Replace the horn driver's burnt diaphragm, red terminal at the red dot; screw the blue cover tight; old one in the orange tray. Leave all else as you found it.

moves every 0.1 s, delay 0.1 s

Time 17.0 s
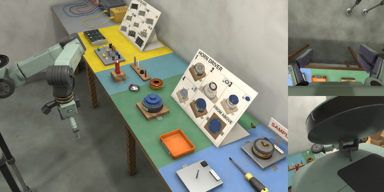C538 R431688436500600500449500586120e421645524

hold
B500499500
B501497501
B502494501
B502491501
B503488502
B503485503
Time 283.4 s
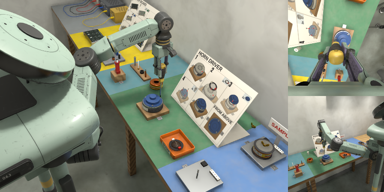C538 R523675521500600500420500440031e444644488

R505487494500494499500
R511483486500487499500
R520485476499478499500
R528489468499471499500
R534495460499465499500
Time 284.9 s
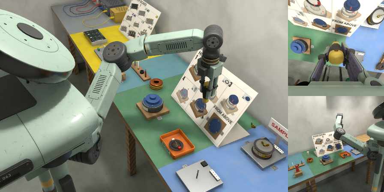C538 R566667470507600506560501420031e479632477

R537501456502461498500
R536504456502461498500
R534511459503460498500
R529522466503461499500
R525532470502462499500
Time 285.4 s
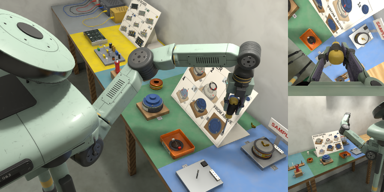C538 R588669444501599514599501490031e503631460

R519540477502467499500
R514543483502474500500
R508537490501483500500
R505529493500491499500
R504519492499497499500
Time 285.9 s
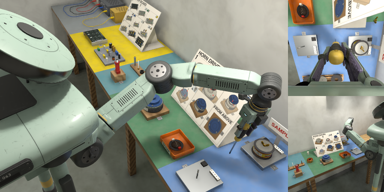C538 R597689433492598516591500542031e517638451

R506512488498499499500
R509509482497500499500
R511512479496500498500
R511515478496500498500
R510517479496500498500
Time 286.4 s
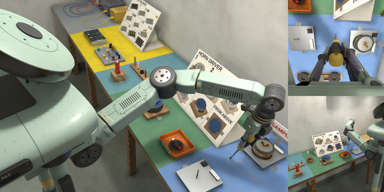C538 R601696425494599513589500545031e521642448

R510519480496500499500
R510520482496500499500
R509520482496501498500
R508520483497500498500
R508522484497500498500
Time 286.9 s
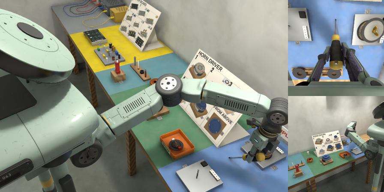C538 R607704414496600507589500545031e525648444

R508524485496500498500
R507524487496500498500
R506524488496500498500
R505525490
R504525492498501499500
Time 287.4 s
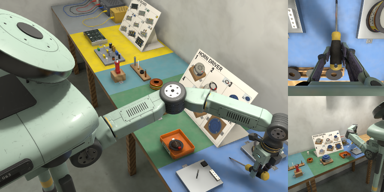C538 R610717406499600502589500545031e529655441

R503523494
R502521496498500499500
R502516497
R501509499
R500504499
